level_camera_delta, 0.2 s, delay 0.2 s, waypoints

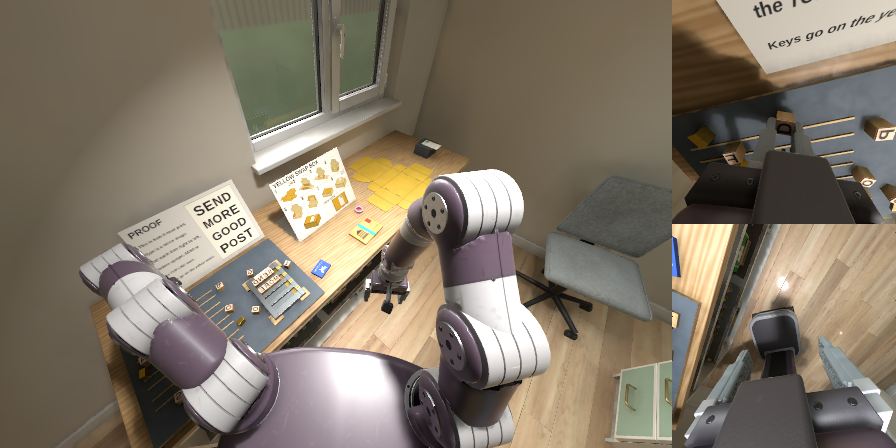R 149 675 298, 0 100 0, 100 0 -8, 94. L -579 804 336, 1 100 0, 93 -1 37, 24. Base. Camera 854, 0 74 67, 100 0 0

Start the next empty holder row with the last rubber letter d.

R501500500500500500500 L534458503499478501488 B500500500
